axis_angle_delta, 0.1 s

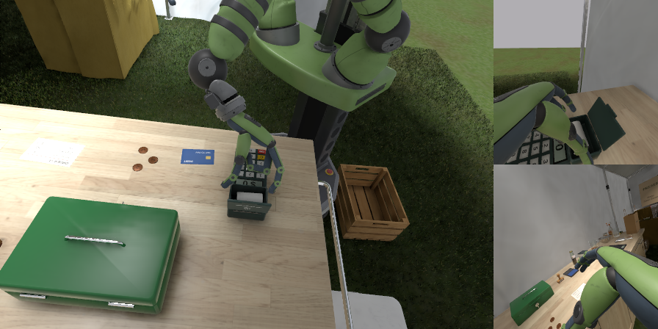R 611 -149 295, 43 71 -55, 90 -35 25, 118, tips 15 -28 141, 23 110 144, 6 110 144. L 662 333 77, 38 38 -84, 71 -71 0, 57, tips 15 9 144, 15 -92 144, 7 -34 76. Camera 944 582 563, -49 -45 -75, -75 65 9

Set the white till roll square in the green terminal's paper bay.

right position: 0.0 0.0 0.0; rotation: -0.49 -0.87 -0.04 0.1
left position: -1.9 -1.9 3.6; gripper: 5.9; thumb: 0.0 0.2 -0.1; index: 0.0 -0.2 0.0; middle: -0.1 0.0 0.4
